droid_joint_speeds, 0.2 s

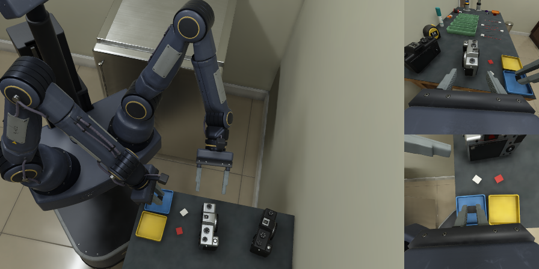R joints -79 40 -38 121 33 18 150, 338 95 902, 29 31 -91, 73 -68 0, 20. L joints 39 10 5 133 80 41 31, 413 237 940, 67 -55 -50, -64 -77 0, 70. Torso joints 471. Camera 718 -111 2012, -38 35 -86, 57 82 8

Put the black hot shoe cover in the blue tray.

[0.01, 0.01, 0.02, 0.00, 0.02, -0.02, -0.02, 1.00, 0.18, -0.51, -0.20, 0.00, -0.67, 0.41, 0.58, 0.36, 0.005]
